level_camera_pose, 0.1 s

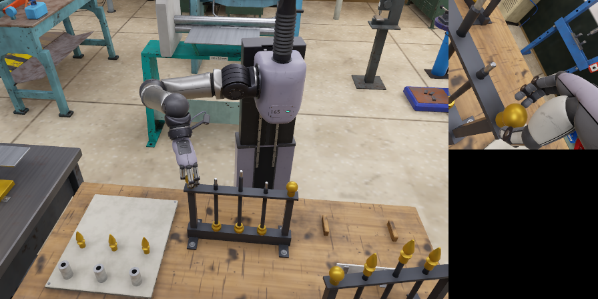R -91 674 736, 0 100 0, 27 0 -96, 38, tips 12 14 104, 20 64 105, 5 64 105, -8 34 56. Base. Camera 906, 0 61 79, 100 0 0
R477668434500600500527500404038t500500500i500500500m500500500r500500500 B500500500

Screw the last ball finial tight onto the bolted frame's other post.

R477668434500600500527500404037t500502500i500498500m500498500r500500499
